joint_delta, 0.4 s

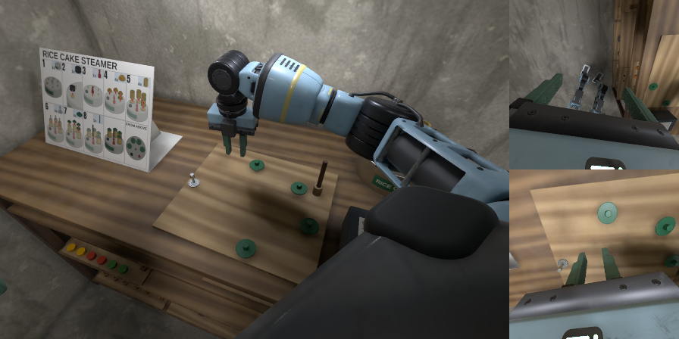R joints 95 38 -63 75 71 -100 82, 599 -300 113, 0 -1 -100, -77 -64 0, 29. L joints 141 44 -93 123 114 -92 96, 376 163 291, 0 0 -100, 28 -96 0, 110. Torso joints 426. Base. Head -36 45. Camera 169 -48 537, 57 -42 -71, -59 -81 0

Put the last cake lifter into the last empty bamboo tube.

R521358460357473546509500 L503500502500502499500500 T499 B500500500 E500500
